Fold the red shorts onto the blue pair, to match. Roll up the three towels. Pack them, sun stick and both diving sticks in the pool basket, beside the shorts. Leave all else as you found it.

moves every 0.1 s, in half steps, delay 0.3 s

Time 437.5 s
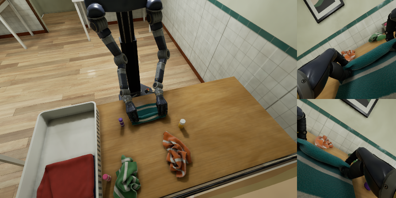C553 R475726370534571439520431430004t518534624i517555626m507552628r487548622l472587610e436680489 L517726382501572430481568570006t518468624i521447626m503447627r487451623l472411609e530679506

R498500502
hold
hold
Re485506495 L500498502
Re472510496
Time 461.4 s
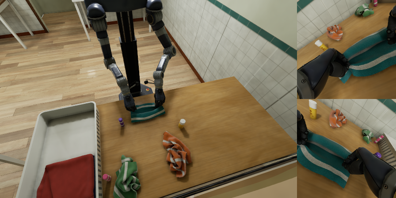C553 R469724392519598496526491404000t513550622i522550625m504553625r488544619l473549609e411685486 L512725404486598488474508596000t515450619i521444625m503446624r487449621l472447609e542675510

R506488482489500496500t505522488l500504500 L506488480487500499500
R502492483489500498500t504514493i498489496m500496498r500504501 L506492482489498496500t500509506i500503501m500502502r500504500l501504500
R500496492t502506497i499494498m499499499r500503502 Lr500501500l500502500
Rt501497500i499498499m499501500r500503502 L498498498498500500500t500507504i500506500l501499500
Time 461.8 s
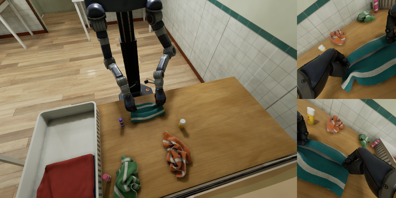C553 R470720388521597488526483405000t513550622i522550625m504553625r488546619l473552609e412685485 L513722400487597479475517595000t515449619i521444625m504448623r487449621l472447609e542675509

R500498502500500498500t501496500i499500500m500501501 Lt501496499i500509497m500503499r500502500l500499500
Rt501499500m500501501 Lt502482492i499515494m501506497l500502500
Rt501502499i501501500 Lt504471485i498519491m501509495
Rm500499500 Lt503477489i498517493m501506497r500499500l500501500
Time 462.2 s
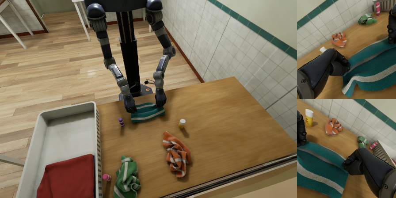C553 R470720386522597486526480405000t512544623i522549625m503554625r488550621l473553609e412685485 L513722398488597477474519595000t515455624i521446627m504450625r487451621l473448609e541675509

Rm500499499 Lt502486493i498512495m500504498r500496500l500497500
Rt502502499 Lt501496497i499507497m500502499
Rm500499499 Lt501503500i502505499m499500500r500498500
Rm501499500 Lt501498498i500506498m500502499r500504500l500503500
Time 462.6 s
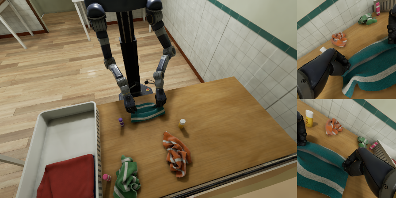C553 R470720386522596486526480405000t512544623i522548625m503554626r488550622l473553609e412685485 L513722398488597477474519595000t514452622i519445627m504451625r487451621l472450609e541675509

R499498506502500500500t502501499i501504501m501500500r499502500l500501500 L499496504502498500500t501497499i499505498m500500499r500502501l500502501
R499498513504500501500t501492501i502510503m500507501r499508500l499508501 L498492511504494501500t500506501i500496500m500492501r499493501l499493501
R498500519507500503500t501481501i501519503m500517502r499518500l499512501 L495490515507490503500t500519502i501487500m500483501r499478502l499483501
R500500520509500502500t501478501i500523501m500512499r500516500l500514500 L496494517509490502500t500522502i500487500m500481501r500480500l500481500
